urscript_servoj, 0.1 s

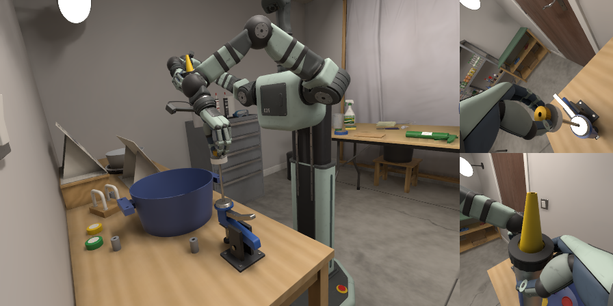R joints 165 62 34 114 17 -49 -13, 402 -151 482, -39 66 -64, 87 50 -1, 46, tips 12 9 104, 17 67 105, 3 68 105, -11 64 102. L joints 134 -16 25 81 72 -51 66, 504 164 293, -1 1 -100, 9 -100 -1, 21, tips 12 -21 104, 20 -55 105, 5 -55 105, -8 -34 55. Torso joints 761. Base. Camera 801 684 433, -53 -82 -24, -82 56 -10
servoj([2.8837, 1.0836, 0.5874, 1.9870, 0.2908, -0.8483, -0.2200]) # right
rq_move(109) # right
set_thumb([0.012, 0.009, 0.104]) # right
set_index([0.017, 0.067, 0.105]) # right
set_middle([0.003, 0.068, 0.105]) # right
set_ring([-0.011, 0.064, 0.102]) # right
servoj([2.3378, -0.2790, 0.4313, 1.4164, 1.2599, -0.8877, 1.1445]) # left
rq_move(188) # left
set_thumb([0.012, -0.021, 0.104]) # left
set_index([0.020, -0.055, 0.105]) # left
set_middle([0.005, -0.055, 0.105]) # left
set_ring([-0.008, -0.034, 0.055]) # left
set_torso([0.761])
set_base([0.000, 0.000, 0.0000])

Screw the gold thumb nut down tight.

servoj([2.8863, 1.0832, 0.5891, 1.9897, 0.2916, -0.8469, -0.2168]) # right
rq_move(156) # right
set_thumb([0.013, 0.032, 0.100]) # right
set_index([0.016, 0.055, 0.103]) # right
set_middle([0.004, 0.059, 0.102]) # right
set_ring([-0.011, 0.061, 0.102]) # right
servoj([2.4034, -0.2201, 0.4945, 1.5658, 1.1770, -0.7278, 1.1132]) # left
rq_move(242) # left
set_thumb([0.015, -0.043, 0.097]) # left
set_index([0.019, -0.046, 0.103]) # left
set_middle([0.004, -0.046, 0.102]) # left
set_ring([-0.008, -0.034, 0.053]) # left
set_base([0.000, 0.000, 0.0004])
